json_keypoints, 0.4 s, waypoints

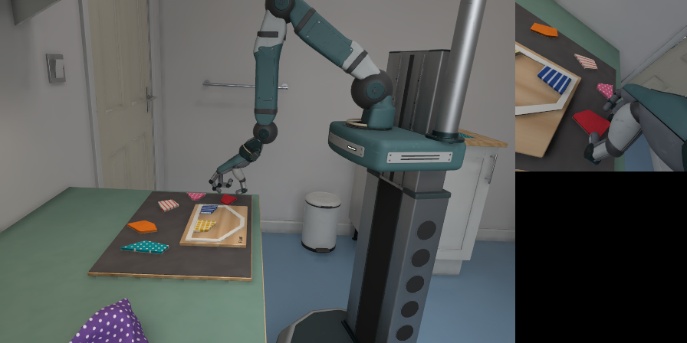R 443 -125 30, -1 9 -100, 89 -46 -5, 31, tips 16 15 108, 16 79 108, 6 44 74. Base. Camera 597 912 434, -22 -93 -29, -98 22 5
{"arm": {"points": [443.7, -136.6, 149.4, 419.9, -113.6, 31.3, 465.2, -137.1, 28.7], "thumb": [16.0, 14.9, 107.7], "index": [15.7, 78.5, 108.1], "middle": [6.1, 43.6, 73.8]}, "base": [0.0, 0.0, 0.000]}

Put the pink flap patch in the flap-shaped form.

{"arm": {"points": [443.8, -136.6, 127.6, 420.1, -113.7, 9.4, 465.3, -137.1, 6.9], "thumb": [15.9, 14.7, 107.8], "index": [15.7, 78.4, 108.1], "middle": [6.2, 44.1, 73.2]}}
